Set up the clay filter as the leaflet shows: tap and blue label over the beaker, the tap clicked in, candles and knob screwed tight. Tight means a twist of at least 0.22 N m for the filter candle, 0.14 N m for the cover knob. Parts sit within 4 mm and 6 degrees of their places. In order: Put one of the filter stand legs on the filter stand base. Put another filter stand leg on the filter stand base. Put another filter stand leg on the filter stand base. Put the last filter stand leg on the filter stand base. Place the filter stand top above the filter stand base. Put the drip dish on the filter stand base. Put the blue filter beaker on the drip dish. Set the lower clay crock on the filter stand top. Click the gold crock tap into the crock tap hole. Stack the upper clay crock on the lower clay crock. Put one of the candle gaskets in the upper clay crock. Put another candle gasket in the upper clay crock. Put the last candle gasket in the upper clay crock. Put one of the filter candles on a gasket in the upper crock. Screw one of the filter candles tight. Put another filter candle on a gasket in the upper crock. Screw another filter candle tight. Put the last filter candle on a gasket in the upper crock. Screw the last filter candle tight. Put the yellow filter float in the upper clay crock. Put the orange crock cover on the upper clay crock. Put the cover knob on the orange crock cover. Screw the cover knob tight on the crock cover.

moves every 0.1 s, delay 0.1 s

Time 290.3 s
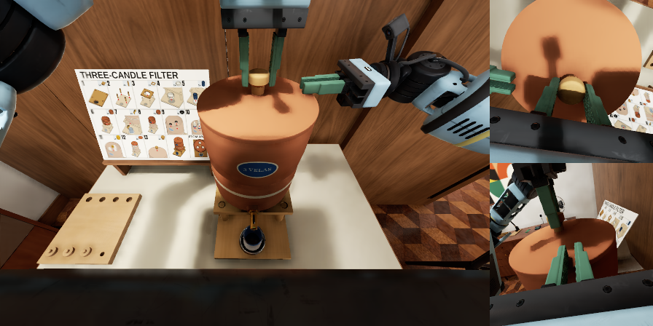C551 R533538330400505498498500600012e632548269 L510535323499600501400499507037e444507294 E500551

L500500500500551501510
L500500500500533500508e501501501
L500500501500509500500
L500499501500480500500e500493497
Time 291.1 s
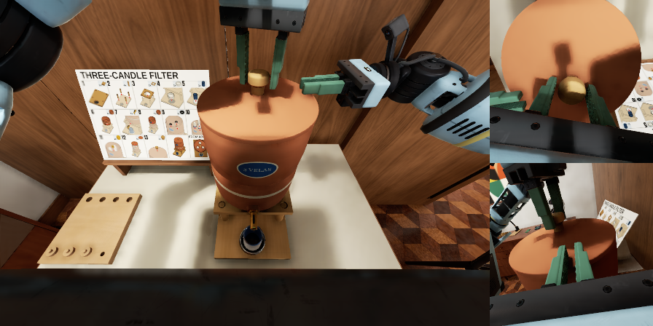C551 R533538330400505498498500600012e632548269 L510535323499600501403498523045e444505293 E500551

R499503501 L500500500500445500500
L500500500500445500500e500491495
L500501500500446500500
L500500501500446500500e501490494
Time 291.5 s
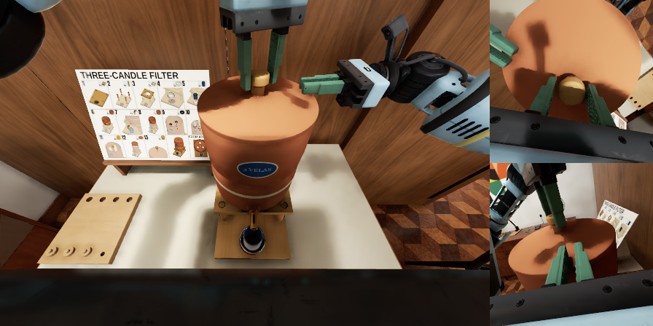C551 R533538330400505498498500600012e632548269 L510535323499600501418499443045e444502291 E500551

L500500501500446500500
L500500500501446499500
L500500500501445499500e499489493
L499500501500445500500
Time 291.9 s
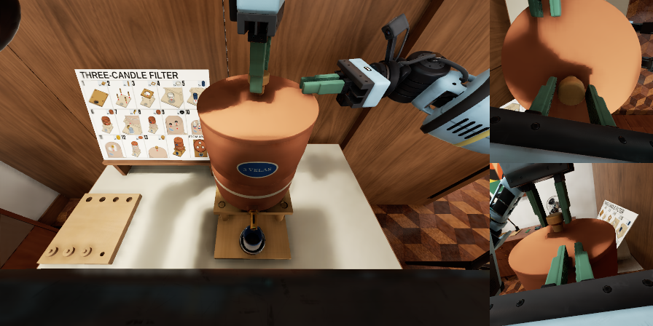C551 R533538330400505498498500600012e632548269 L510535323499600501487501401045e444498289 E500551

L500500501500446500500e502490493
L500500501500446499500
L500500500500446499500e502489492
L500501500500446500500
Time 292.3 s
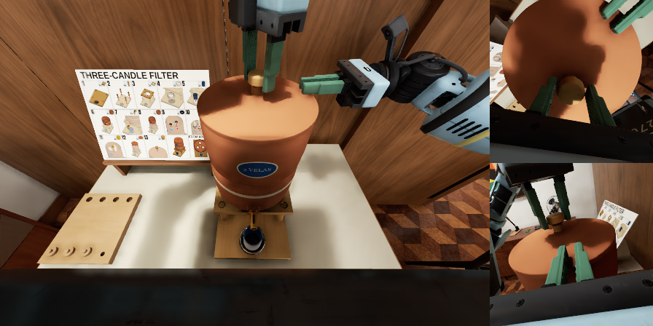C551 R533538330400505498498500600012e632548269 L510535323499600501565501424045e444494286 E500551

L500500500500445500500e504489491
L500500501500445499500
L500500501501446499500e504489490
L500501500500446500500
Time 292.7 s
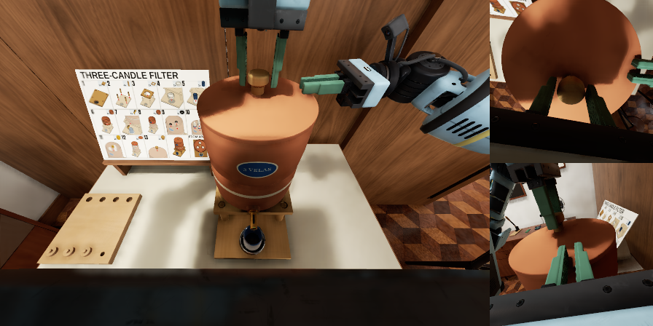C551 R533538330400505498498500600012e632548269 L510535323499600501600501498045e446489282 E500551

L500500500500446500500e507489489
L500499501500448500500
L500500500501450500500e501497497
L500501500501450499500
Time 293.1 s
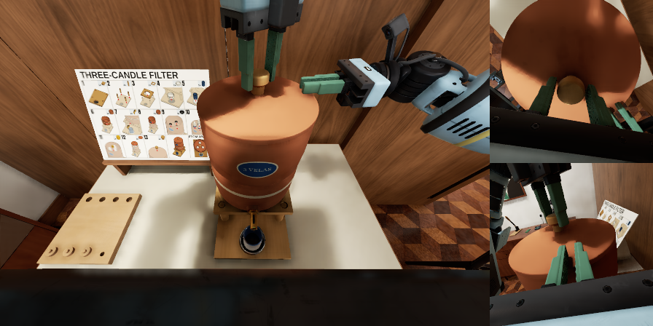C551 R533538330400505498498500600012e632548269 L510535323498600500563501578045e449484278 E500551

L499500501500450499500e500498498
L500500501500451500500
L500501501500451500500
L500500500501459500500e501497497
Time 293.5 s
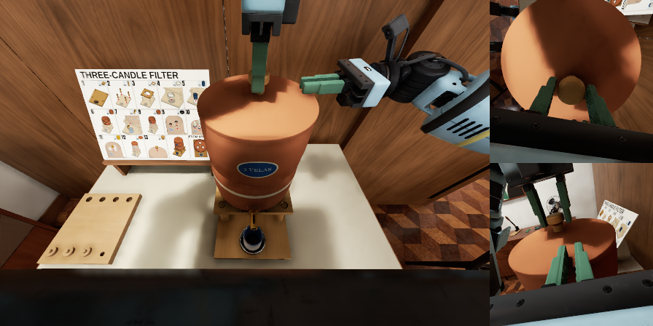C551 R533538330400505498498500600012e632548269 L510535323499600500501500600045e449483277 E500551

L500500500500478500500
hold
L500500501500499500500
L500500500
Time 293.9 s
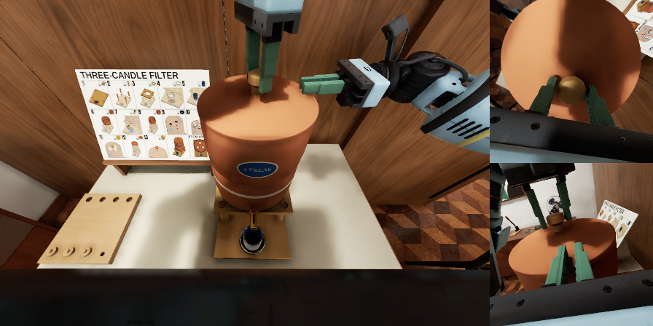C551 R533538330400505498498500600012e632548269 L510535323499600500464499593045e450483276 E500551

hold
L500500500500501500487
Le497503503
L500501500500509500500e492509509
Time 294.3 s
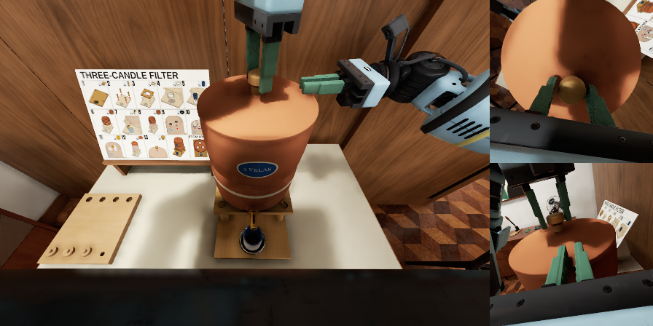C551 R533538330400505498498500600012e632548269 L510535323499600501464499593041e450483276 E500551

L500501500500530500500e488517517
L500501500499548500500
L500501500499554500500
L500500500499555500500e495511509
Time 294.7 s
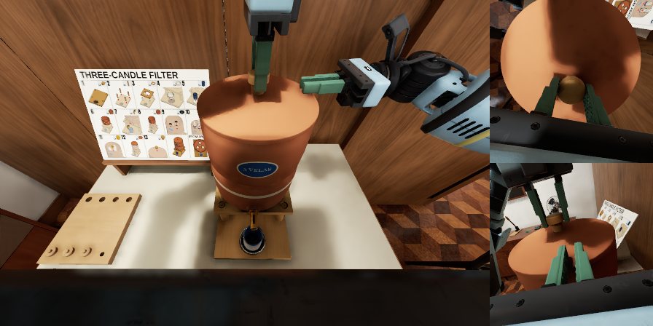C551 R533538330400505498498500600012e632548269 L510535323499600501504499600037e446488281 E500551

L500500500499555500500
L500500500499554500500
L500500500499554500500e498510507
L500500500499554501500e499505503
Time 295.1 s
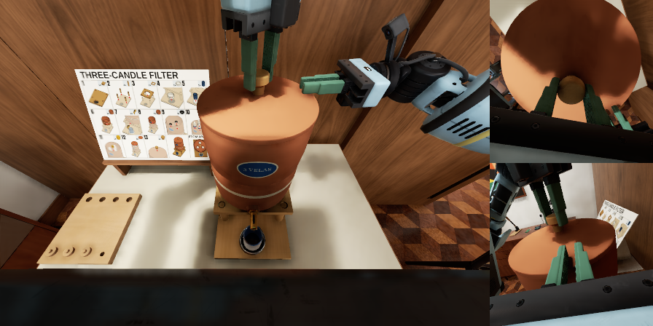C551 R533538330400505498498500600012e632548269 L510535323499600501577500564037e444494286 E500551

L500500500500553501500
L500500500500553501500e500507505
L500500500499553501500
L500500500499554501500e501509505
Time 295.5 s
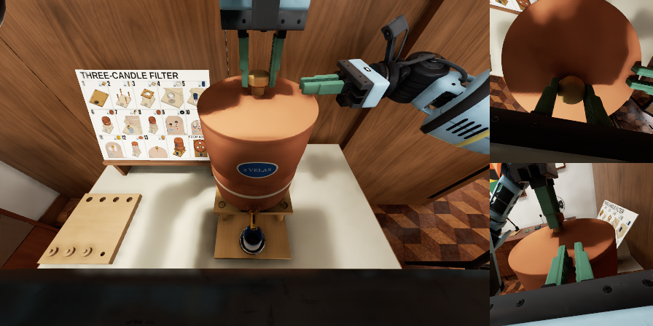C551 R533538330400505498498500600012e632548269 L510535323499600501597501477037e444498289 E500551

L500500500500555501500
L500500500500554500500
L500500500500554500500e500508505
L500500500500555501500
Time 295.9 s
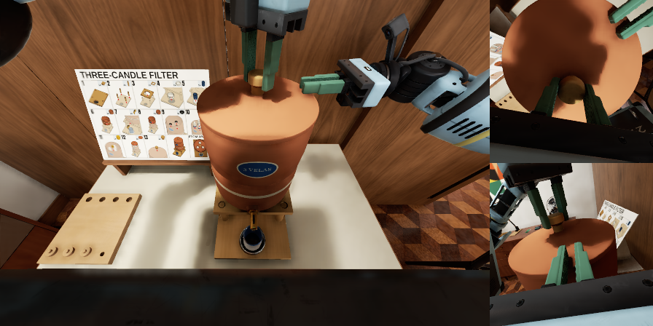C551 R533538330400505498498500600012e632548269 L510535323499600501558501418037e443501291 E500551

L500500500499555501500e501507503
L500500500499554500500
L500500500500554500500
L500500500500554500500e500506503
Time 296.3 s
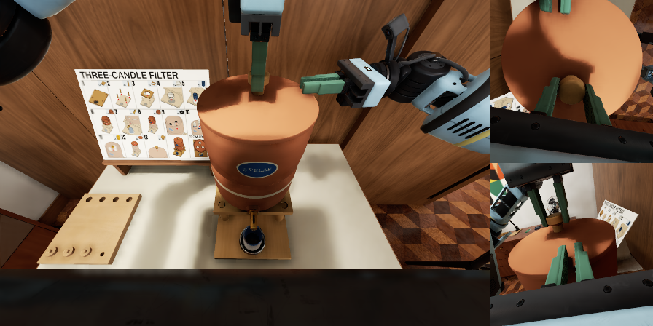C551 R533538330400505498498500600012e632548269 L510535323499600501478500402037e444505293 E500551

L500500500499555501500
L500500500500555501500
L500500500500554500500e501506503
L500500500499554500500
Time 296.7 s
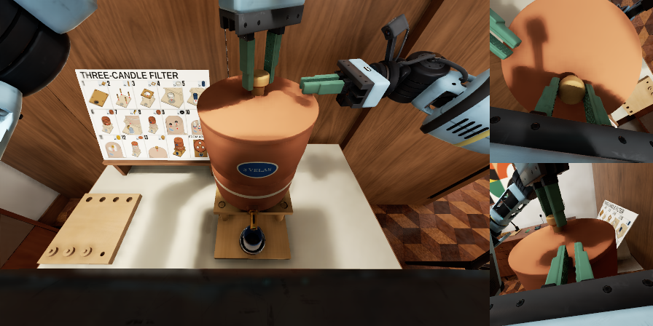C551 R533538330400505498498500600012e632548269 L510535323499600501413499451037e444508294 E500551

L500500499499553501500e500499499
L500500500500552501500e500495498
L500500500500553501500
L500500500500549501510e501504501
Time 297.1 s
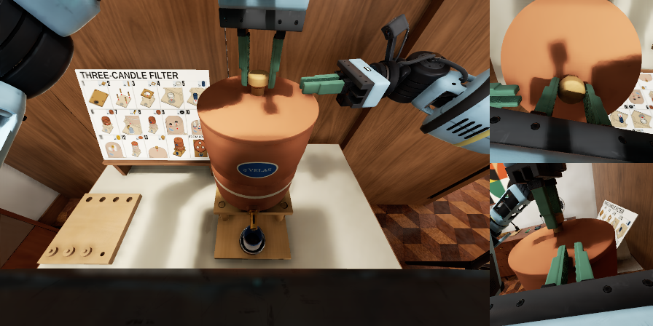C551 R533538330400505498498500600012e632548269 L510535323499600501404499530037e444509294 E500551

L500500500500529500508
L500500500500504500500e497492496
L500500500500478500500e497479491
L500500500500460500500e497480490
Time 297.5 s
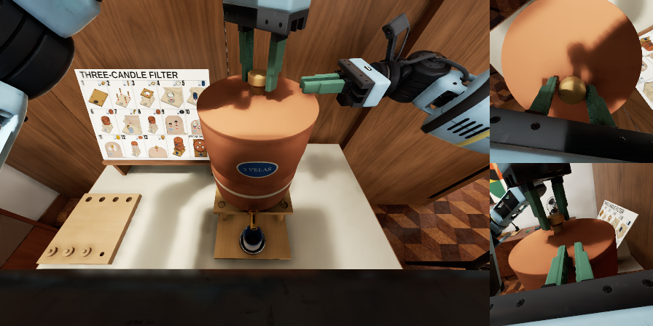C551 R533538330400505498498500600012e632548269 L510535323499600501426499567045e444508294 E500551

L499500500500453500500
L499501501500452500500e499493496
L500500502500452499500
L500500501500452499500e500491495
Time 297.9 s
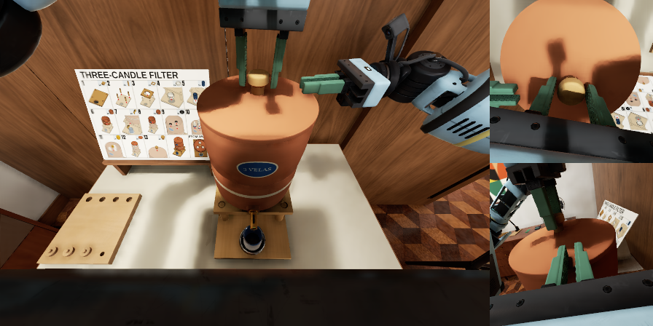C551 R533538330400505498498500600012e632548269 L510535323499600501400499498045e443501291 E500551

L500501500500452500500
L501500500500453500500e501491494
L501500500500453500500
L500500501500452500500
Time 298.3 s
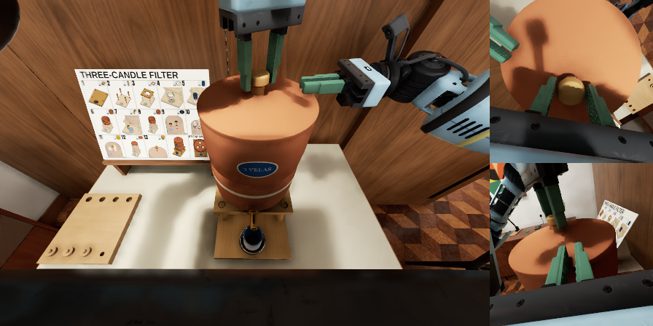C551 R533538330400505498498500600012e632548269 L510535323499600500421499438045e444498289 E500551

L499500501500452500500
L500500500501452500500
L500501500501452500500e500492494
L500500500500452499500
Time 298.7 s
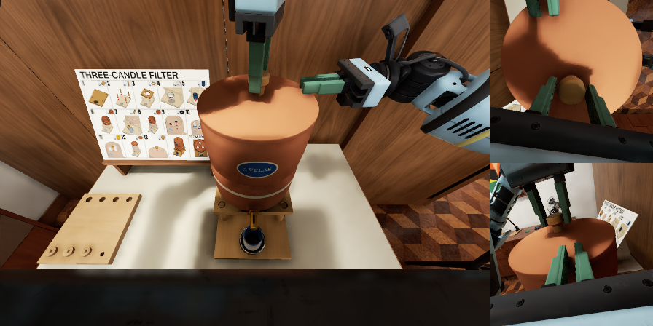C551 R533538330400505498498500600012e632548269 L510535323498600501483500401045e444495287 E500551

L500500500500452499500e502490493
L499500501500457500480
L500500501500475500500
L500500501500497500500
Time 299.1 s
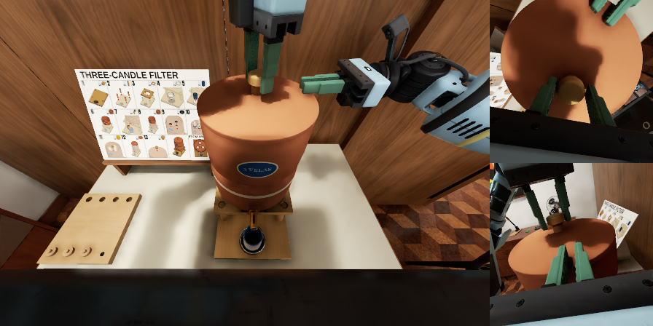C551 R533538330400505498498500600012e632548269 L510535323499600501551501414041e445492284 E500551

L500500500500521500500e499502502
L500500500500539500500
L500500500499545500500e498508506
L500500500499546500500
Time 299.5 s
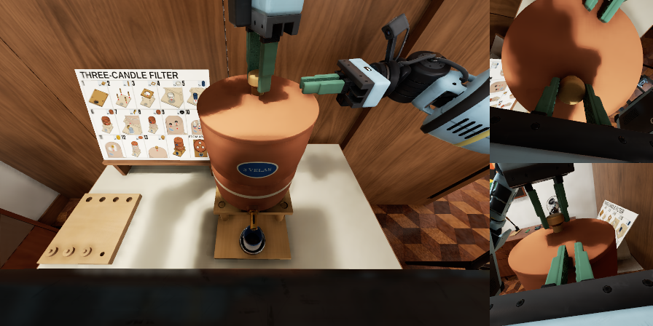C551 R533538330400505498498500600012e632548269 L510535323499600501521501402036e444494286 E500551

L501500500500546500500
L501500500499545500500e500508505
L500500500499545500500
L500500500499546501500
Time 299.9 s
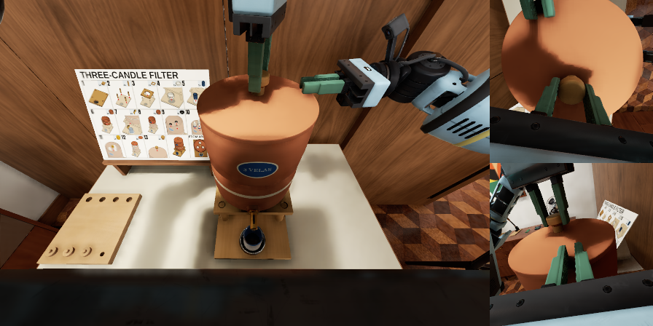C551 R533538330400505498498500600012e632548269 L510535323499600501461501408036e444497288 E500551

L500500500499546501500e501508505
L500500499499545501500
L500500499499545501500e501506503
L500500500499542501500
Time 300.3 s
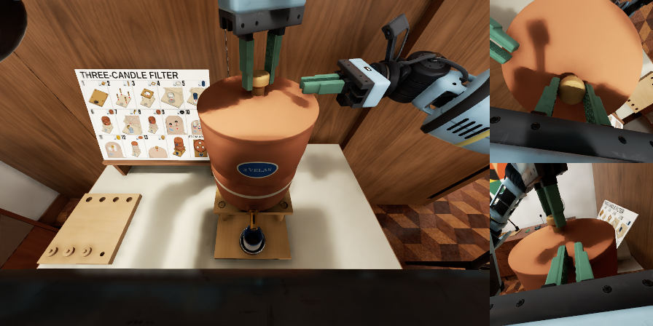C551 R533538330400505498498500600012e632548269 L510535323499600501411500455036e443501290 E500551

L500500500500527501500
L500500499500512501500
L500500499500505501500
L500500500
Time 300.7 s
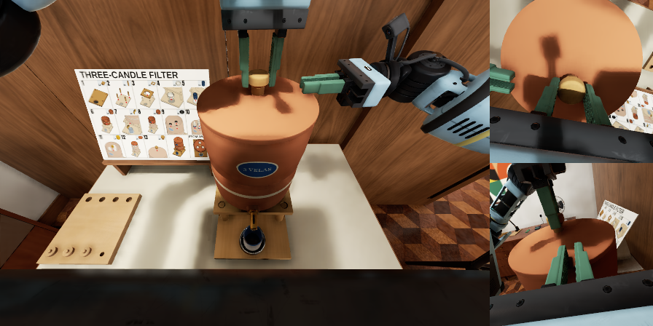C551 R533538330400505498498500600012e632548269 L510535323499600501400499494036e443502291 E500551

hold
hold
R503497500 L500500500499501500524
R507492500
R516487500 L500500500500501500500
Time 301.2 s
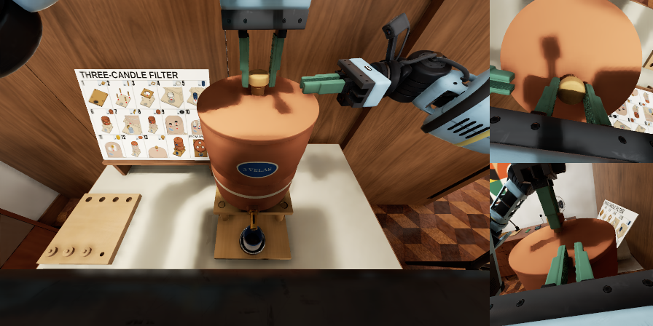C551 R533537329400505498498500600012e632548268 L510535323499600501400499496041e444502291 E500551

R523488500 L500499500
R523491501 L500492500
R518495501 L500483499
R510498500 L495478497e501487493
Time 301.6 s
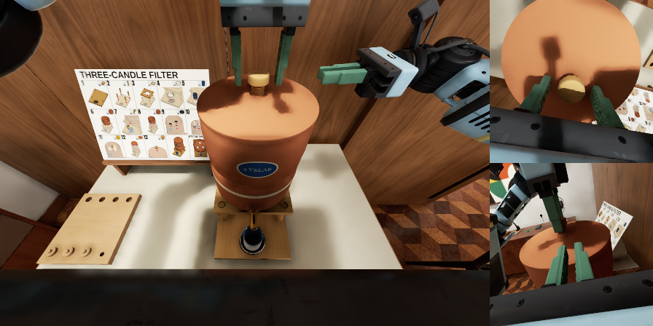C551 R542533330400506498498500600012e635546265 L510534323499600501400499497060e444502291 E500551

L489476495
L478481490
L468488486
R499500501 L462492484
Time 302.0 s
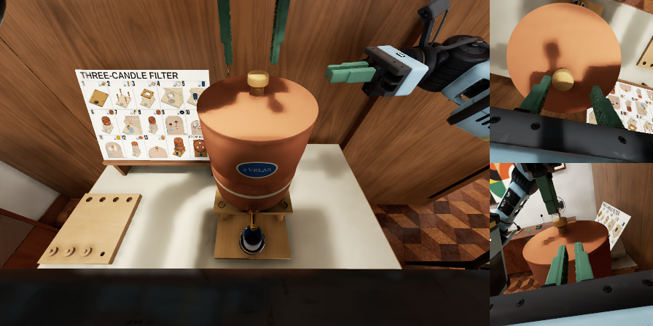C551 R544532330400505498498500600012e635546265 L505525320499600501400499497060e440498289 E500551

L461494483500499500500e459497492
L461495482e459497489
L462495482e462500489
L468496486e471501491
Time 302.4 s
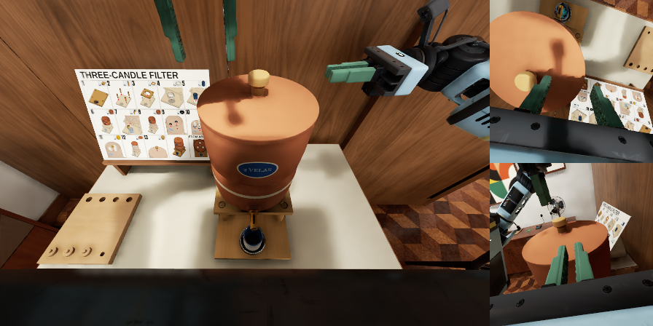C551 R544532330400505498498500600012e635546265 L486521312499600501400499496060e418496284 E500551

R500500500 L477498490
L488499495
hold
L501500500500500501500
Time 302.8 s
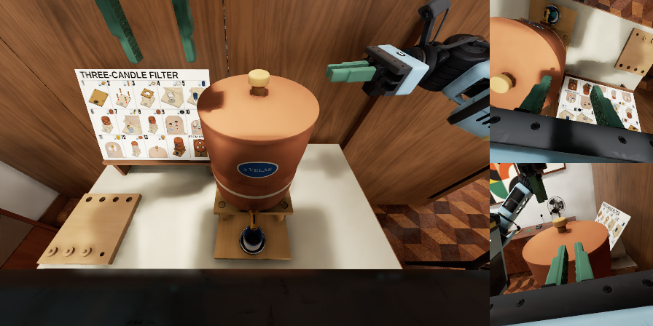C551 R544532330400505498498500600012e636546265 L477520308499600501400499496060e412497282 E500551

hold
hold
hold
hold
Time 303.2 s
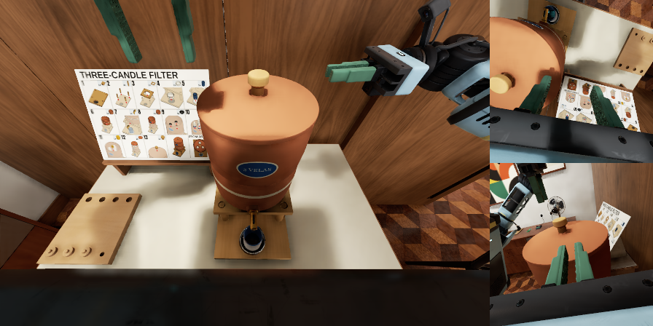C551 R544532330400505498498500600012e635546265 L477520308499600501400499496060e412497282 E500551

hold
hold
hold
hold
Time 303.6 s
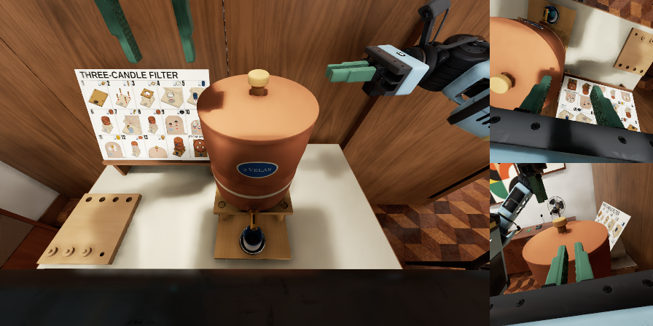C551 R544532330400505498498500600012e635546264 L477520308499600501400499496060e413497282 E500551

hold
hold
